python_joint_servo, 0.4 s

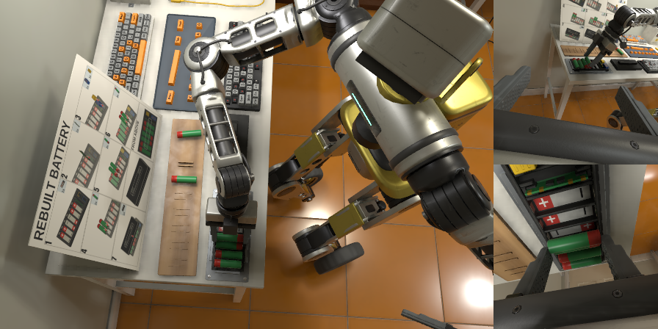R joints 69 15 -88 98 -118 70 -158, 408 68 44, 15 31 -94, -89 46 0, 64. L joints -41 31 76 117 130 -93 121, 224 407 238, 63 -72 -29, -74 -67 4, 110. Torso joints 384. Base. Camera 499 264 1059, -18 -32 -93, -92 40 4
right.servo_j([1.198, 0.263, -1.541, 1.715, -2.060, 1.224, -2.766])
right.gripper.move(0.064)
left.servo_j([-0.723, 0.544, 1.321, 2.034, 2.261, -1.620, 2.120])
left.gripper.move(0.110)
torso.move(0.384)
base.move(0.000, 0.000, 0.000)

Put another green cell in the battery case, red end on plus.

right.servo_j([1.181, 0.259, -1.554, 1.695, -2.076, 1.204, -2.772])
right.gripper.move(0.056)
left.servo_j([-0.723, 0.546, 1.319, 2.032, 2.260, -1.619, 2.120])
